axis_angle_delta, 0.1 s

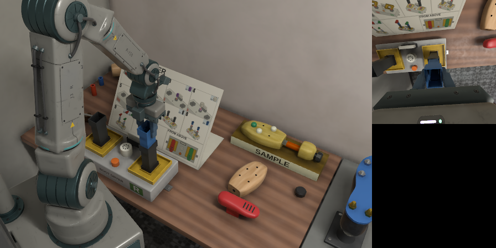R 365 132 232, -1 0 -100, 31 -95 -1, 36. Base. Camera -86 -606 1059, 46 57 -68, 78 -63 1

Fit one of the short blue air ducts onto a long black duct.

position: -0.1 -0.1 -1.4; rotation: -0.79 0.58 0.21 0.2; gripper: 3.1
base: 0.0 0.0 0.0
